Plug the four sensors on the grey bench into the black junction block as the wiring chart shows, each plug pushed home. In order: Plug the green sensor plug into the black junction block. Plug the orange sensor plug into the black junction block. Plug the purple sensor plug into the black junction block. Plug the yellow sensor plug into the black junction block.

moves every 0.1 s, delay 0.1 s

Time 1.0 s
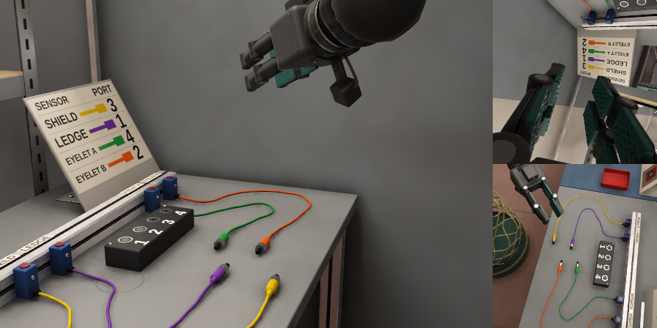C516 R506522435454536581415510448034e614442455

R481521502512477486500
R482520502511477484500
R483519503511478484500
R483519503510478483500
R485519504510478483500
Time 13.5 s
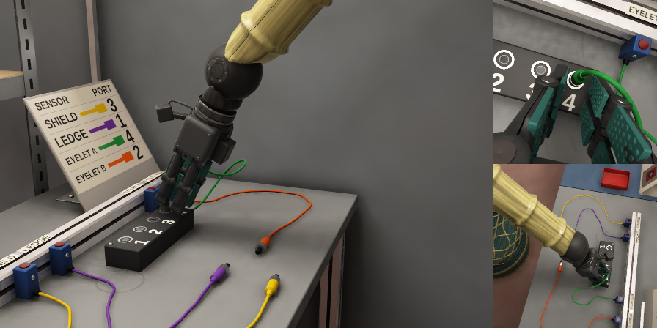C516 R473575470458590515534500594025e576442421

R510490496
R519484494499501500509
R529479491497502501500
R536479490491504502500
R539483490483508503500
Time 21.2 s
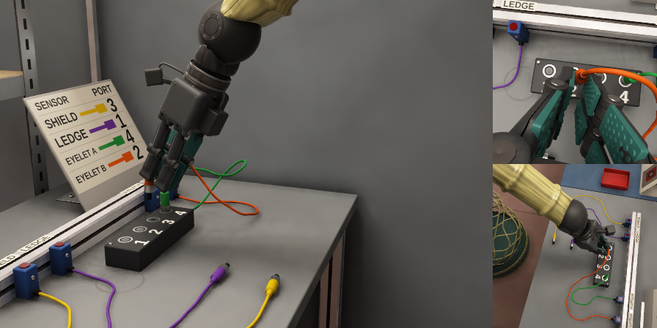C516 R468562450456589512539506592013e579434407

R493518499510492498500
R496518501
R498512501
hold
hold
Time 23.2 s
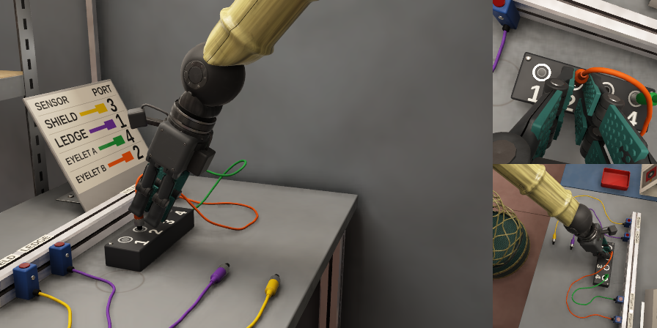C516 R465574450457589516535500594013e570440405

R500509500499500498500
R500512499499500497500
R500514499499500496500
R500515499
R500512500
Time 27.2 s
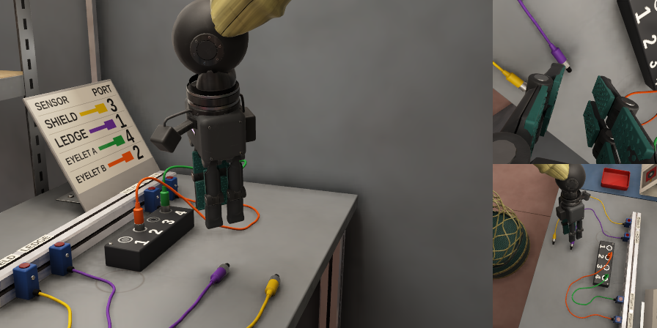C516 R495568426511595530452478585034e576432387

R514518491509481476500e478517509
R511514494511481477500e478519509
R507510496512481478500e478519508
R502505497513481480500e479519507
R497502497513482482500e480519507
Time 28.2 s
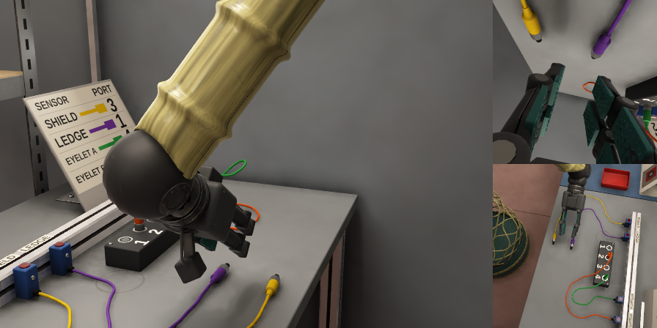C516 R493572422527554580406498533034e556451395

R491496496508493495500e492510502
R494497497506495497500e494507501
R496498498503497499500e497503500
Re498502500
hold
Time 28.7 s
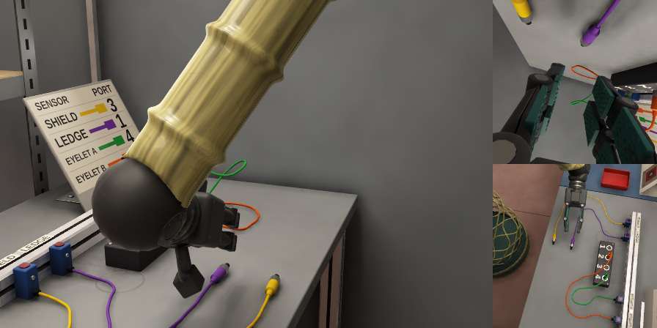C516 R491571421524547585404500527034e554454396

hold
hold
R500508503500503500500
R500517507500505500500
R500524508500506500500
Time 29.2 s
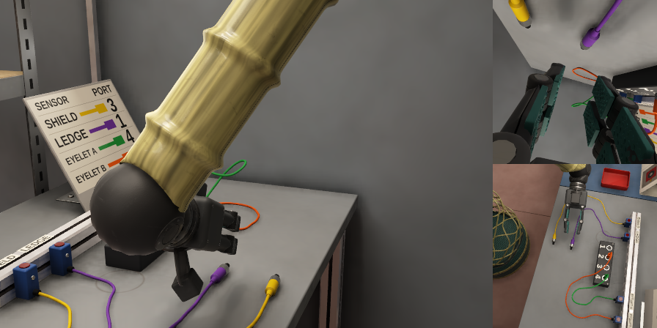C516 R491574422527547584405500531034e551457397

R500524506500505500500e486519507
R501520504
R500516503500501500500
R500511501
R500507499
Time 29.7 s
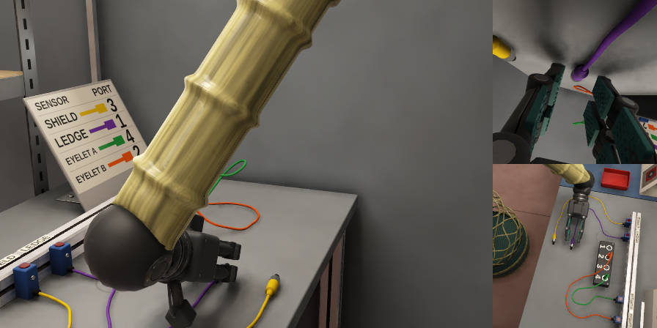C516 R491585425531547583407500536034e546464399

hold
R501503500500499500466
hold
R500503500499500500500
hold
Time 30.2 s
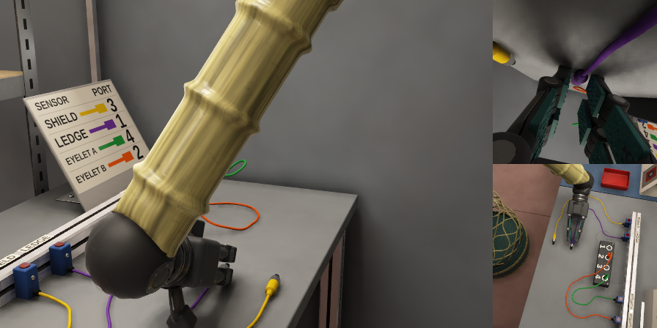C516 R491585424531546583406500535013e545465398

hold
hold
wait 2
R499493501
R498483502497499502500e512486507
R499476503493498508500e524474518
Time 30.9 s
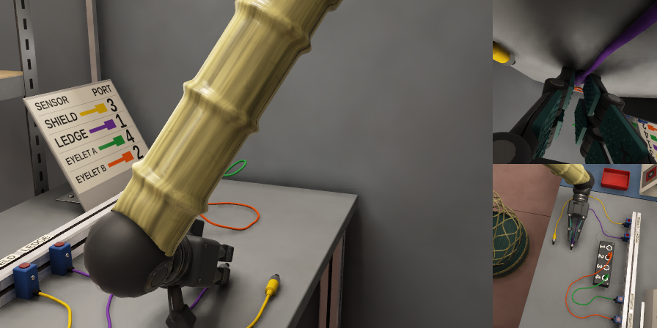C516 R490583425531547583406500535013e548462399

R500475503490497516500e534467525
R498475504489497523500
R496477504490497526500
R495479504491499527500
R494482504491501528500e538476522
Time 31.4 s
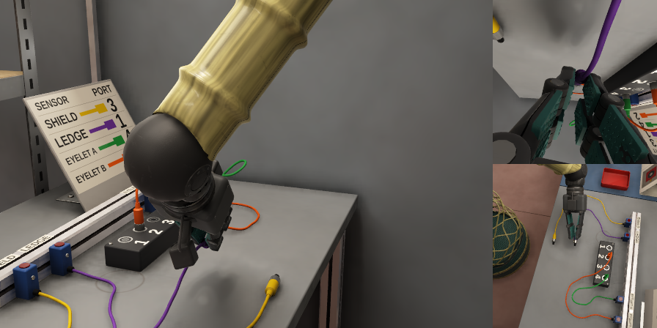C516 R489569427501569573412467533013e568443411

R491485506490504527500
R489487507489507526500
R486488505489511525500
R484489504489515523500e513497515
R482491505489518520500e506502513
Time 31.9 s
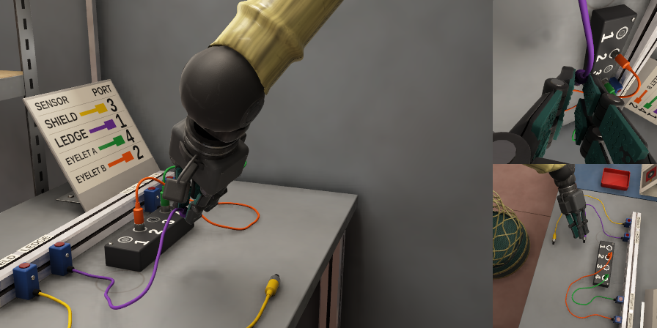C516 R482561430477576561444439555013e581437420

R482494506489519519500e501503509
R481496505489519518500e499504508
R482496505488519518500e500505511
R483498506486518518500e504506516
R485500507483517517500e507507521
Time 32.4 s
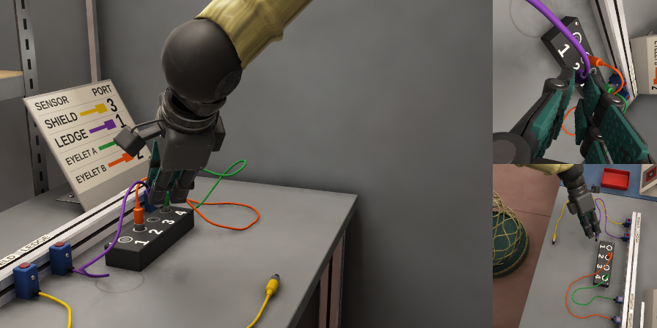C516 R473559433472580553486442580013e582440427

R487502508481516516500e510509528
R488503508480514515500e512511534
R488506508478513514500e513515538
R489508509477513512500e513520540
R491511508478512509500e510523539
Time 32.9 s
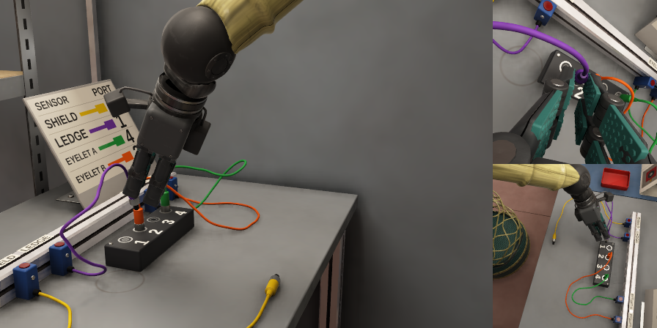C516 R465561437461587531524478594013e587448444

R492513506482509506500e506523533
R494516504490505503500
R497517502
R498511499
R500503499500499500500
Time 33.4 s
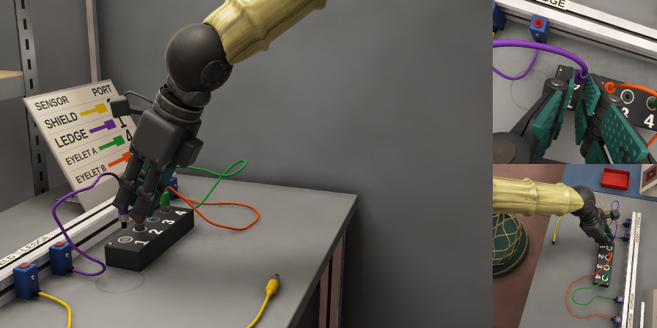C516 R462569440457589517536500593013e587455453

hold
hold
hold
hold
hold
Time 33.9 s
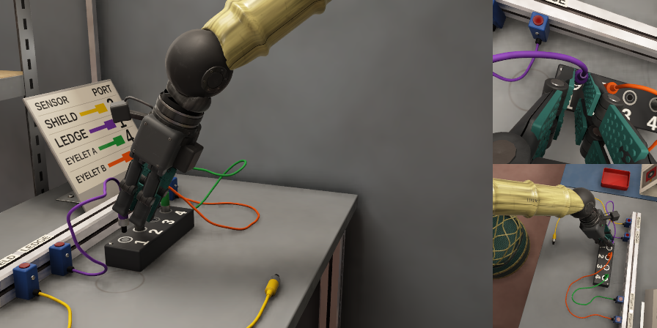C516 R462569440457589516535500594013e587455453

R500502500500500499500
R499504501499500499500
R499506501
R500505501
R500504500
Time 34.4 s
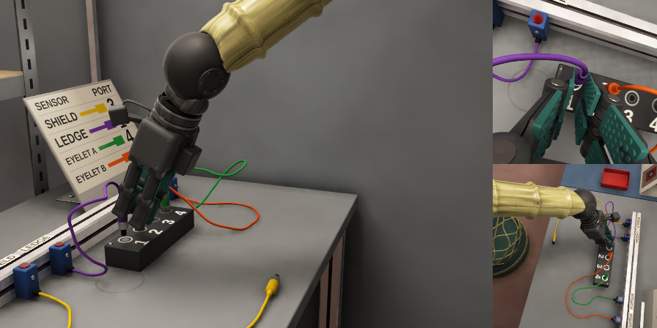C516 R462571440458589515535501594013e586457454

R500503499
R500505499
R500505500
hold
R500503500
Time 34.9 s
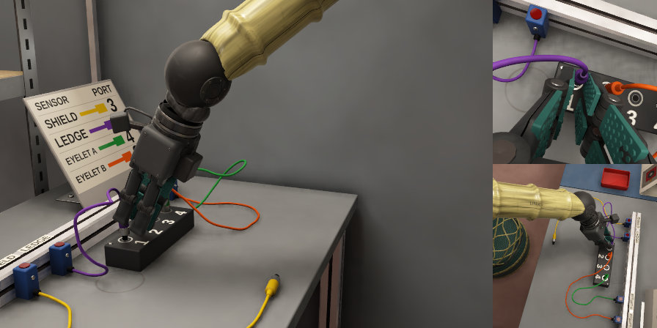C516 R462573440457589516535500594013e585457453

hold
hold
R499502500500501499500
hold
R500503500
R500506500499500499500
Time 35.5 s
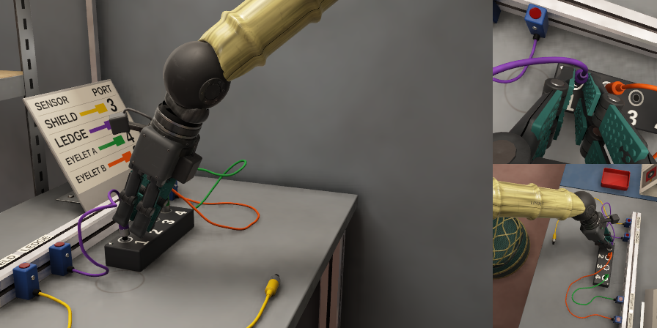C516 R462573440458589516536500593013e585456453

R500509500499500498500e497509506
R500511500499500498500
R500514500499500497500
R500515500
hold
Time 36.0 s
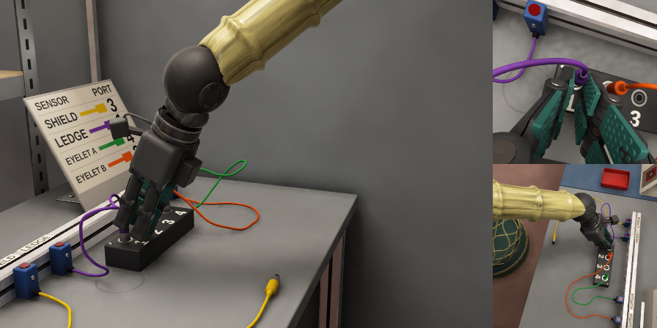C516 R462575440459590516536500593013e584458453

R500508500
R500504500499500498500
R500501500499500500500
R500499500
R500499500500500500500
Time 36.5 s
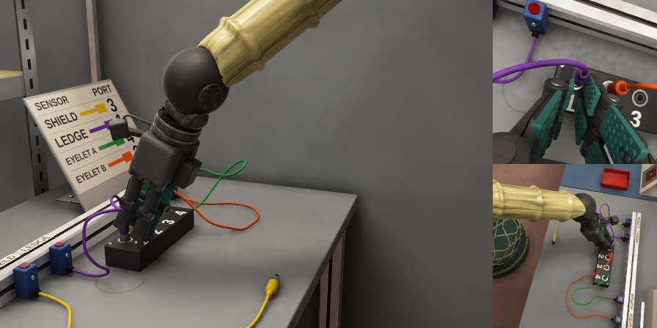C516 R462575440458590515536501593013e584458454

hold
hold
R500499499500500500512
hold
hold
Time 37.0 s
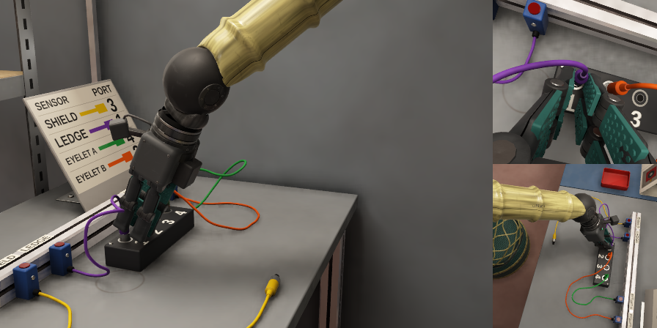C516 R462575440458590515536501593025e584458453

R500500500
R503497499
R510490496
R520483491502499499509e517484498
R529479487504498497500e521479494
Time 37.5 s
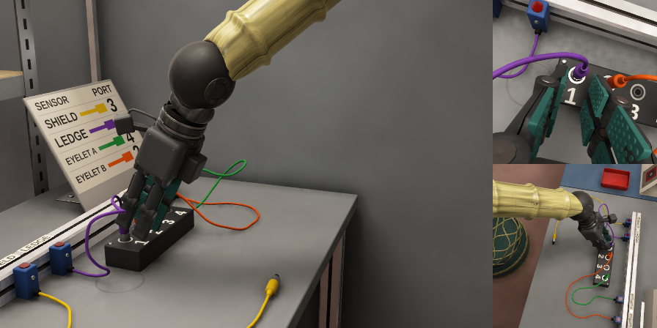C516 R466571438459590516535499594026e589454453

R530481486508496493500e514477485
R526486488515492486500e499480475
R521490489519490481500e487483466
R519492490520490479500e481485462
R519492490520490478500e479488460
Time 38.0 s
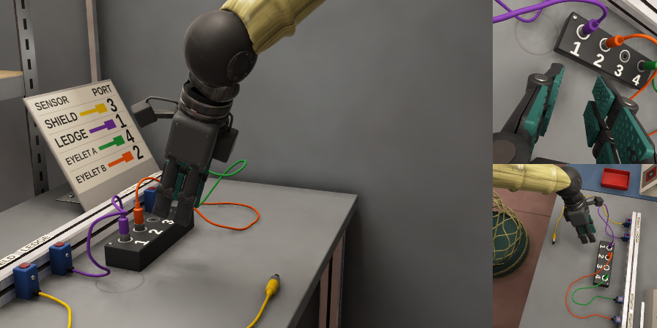C516 R480563432478591536517467593034e588443439

R519492489519490477500e477491460
R518494488517490476500e476495462
R519496488515490475500e476498463
R520498487514490474500e476501466
R522499486513490473500e477504468
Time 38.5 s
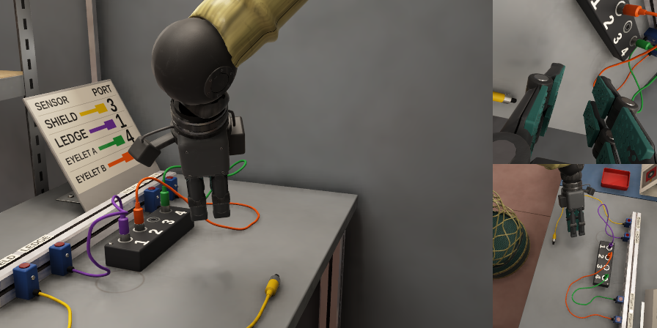C516 R491560426506579561479441578034e577440420

R523502485510489473500e479505473
R523505485507488473500e481507480
R522507487504487473500e483508486
R519509489502485473500e486509492
R516510491500484474500
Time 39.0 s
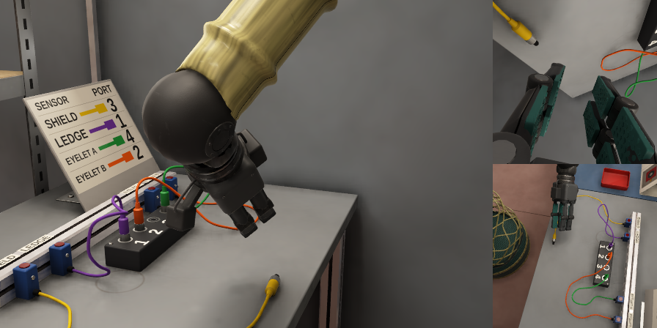C516 R503563419524563574434455560034e569443410

R514511493500482475500
R512513495500481477500
R510515495501480478500e489509496
R507515496502480480500e488509495
R505514497503482483500e488508491
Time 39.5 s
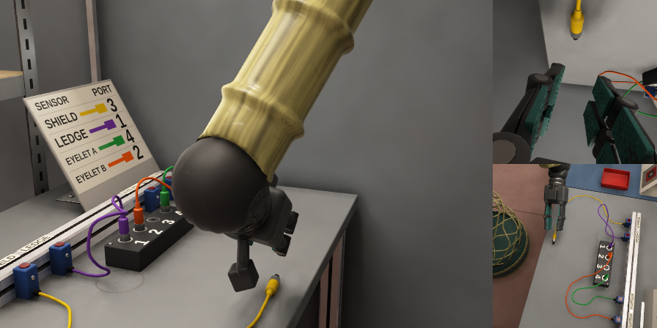C516 R509571416518550585403493525034e562448408

R504514498503487489500e489508491
R504517500502494495500e490510496
R503514502500498498500
R502507502
hold
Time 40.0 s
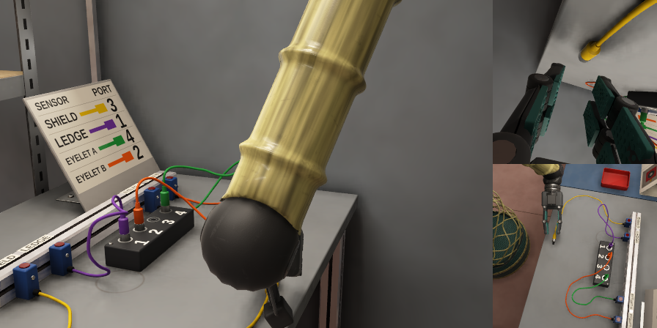C516 R511577416514547587401500516034e558451406

hold
hold
R498505499500504500500
R497510499500507500500
R496514499501506500500
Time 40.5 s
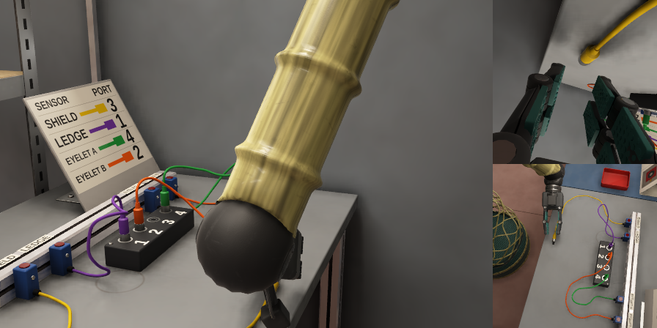C516 R510580416519547586402500521034e556454405

R497514499501504500500
R499511499
R500507500e496506504
R500504500e499503505
Re500501502
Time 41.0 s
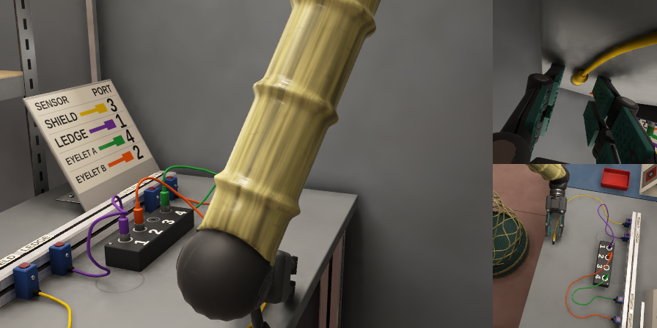C516 R509585416522546586403500525034e552458405

hold
R500501500499500500466
hold
hold
hold
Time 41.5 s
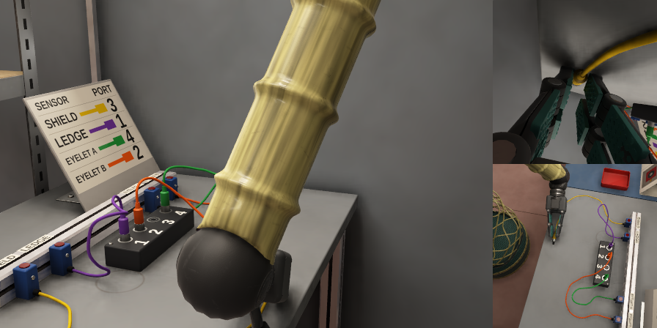C516 R509585416522547586403500525013e552458405

hold
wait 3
R499492501
R497482503499501501500
R494477506497506507500
R491477508494512513500e520485521
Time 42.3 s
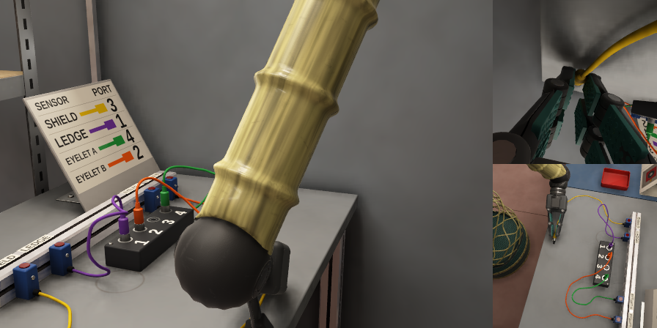C516 R508580417523548585404498527013e557454407

R486477512493516517500e521487526
R483477516494519520500e521489524
R481478517496519521500e519491520
R480480517498518522500e516492516
R478482519500518522500
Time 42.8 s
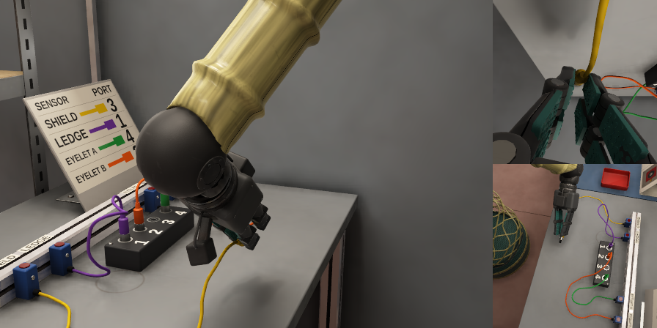C516 R499567424527566570423471557013e567448419

R475485520502517522500
R470487523506516523500e502498498
R468489525507514524500e499499496
R470491525504512525500e504498502
R474493524499510526500e511496512
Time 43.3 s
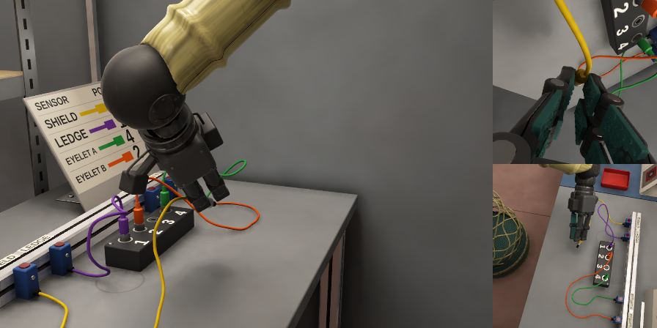C516 R483560438516573567468440573013e569447420

R480495522494508526500e520495524
R485496520489507526500e527495533
R489499518486507525500e531497538
R491500517484507523500e532501542
R493502516482507522500e533506544
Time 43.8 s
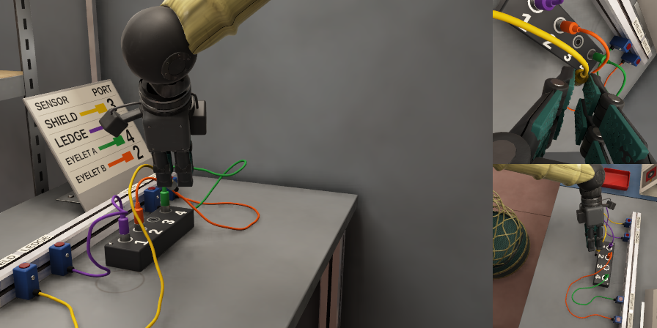C516 R475558448492585552505448585013e582446437

R494504515481508521500e534509545
R495506514481508520500e533513545
R495508513481508519500e531517543
R496511512482508517500
R496513510484507514500
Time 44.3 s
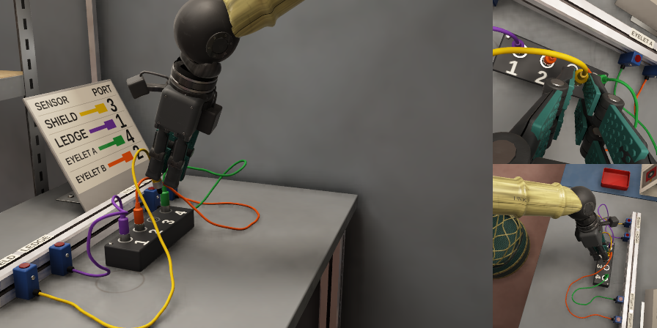C516 R471561457465590525533487594013e598453459

R496516506491503508500
R496517503497500503500
R497511500
R500504499500500500500
hold
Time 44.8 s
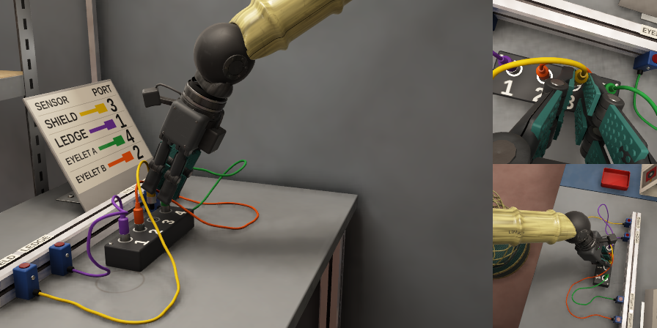C516 R469568460456589516538501593013e598458464

hold
hold
R499504500499502500500
R500508500498503500500
R500509500499502500500e497504502
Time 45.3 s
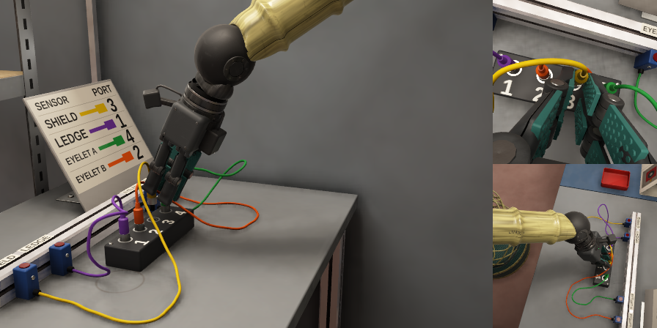C516 R469570460457589516540503592013e598458464

R500506500
R500504500
R500504499
R500505500
R500506500
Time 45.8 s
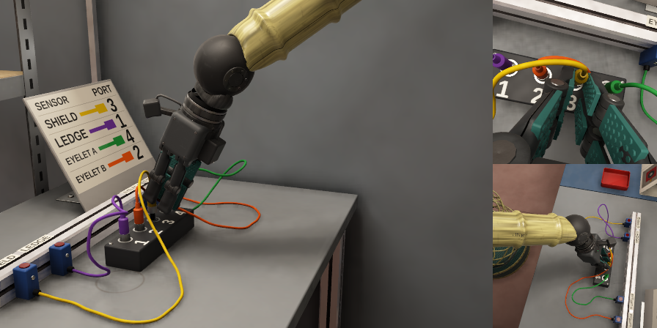C516 R469572460457589516540503591013e596459464

hold
hold
hold
R500506500499500499500
R500510500499500498500
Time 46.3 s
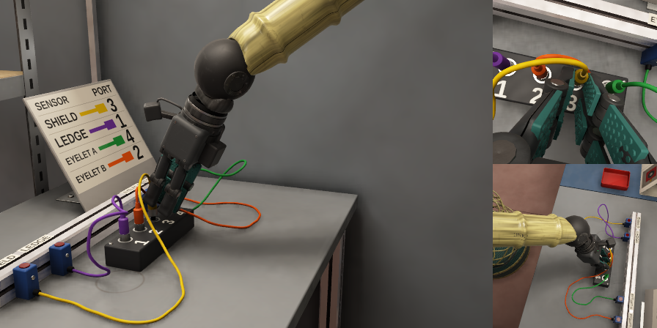C516 R469574460457589516540503591013e596460464

R500512499499500497500
R500514499499500497500
R500515499
R500511500499500497500
R500508500499500497500
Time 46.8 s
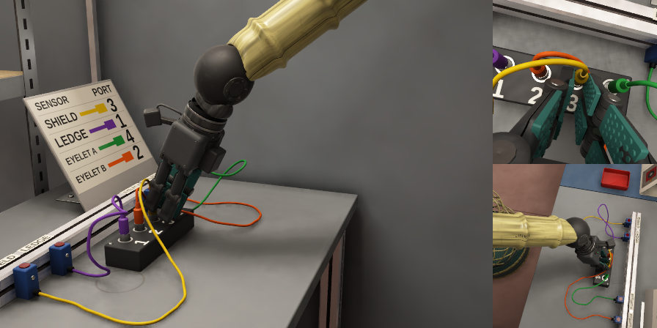C516 R469575460457589516541503591013e594460463

R500504500499500498500
R500501500499500500500e502503503
R500499500500500500500e502501502
R500498499500500500500e500500501
Re500499500
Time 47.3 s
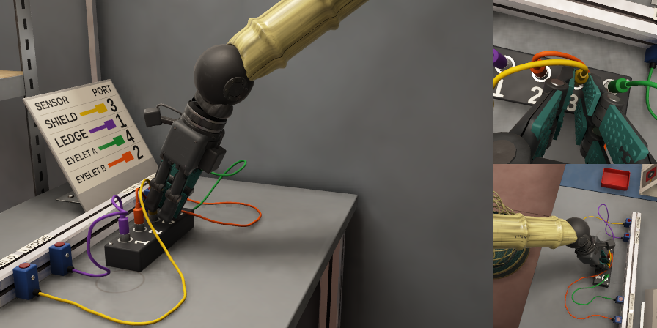C516 R469575460458589516540503591013e595460464

hold
hold
R500498500500500500512
hold
R500499499
hold
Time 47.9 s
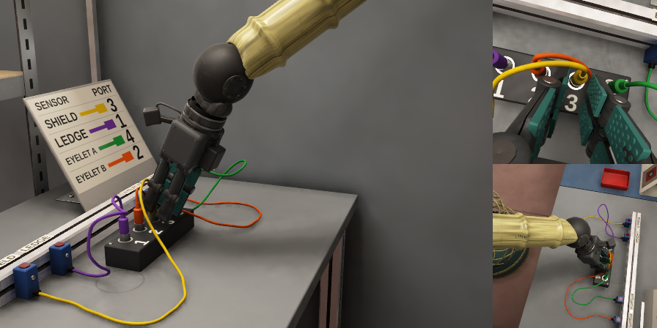C516 R469574460457589516540503591025e595460464

R503498499
R508493497
R514485494500500501540
R520479492501500501540e523484498
R524473490502500504540e530477495
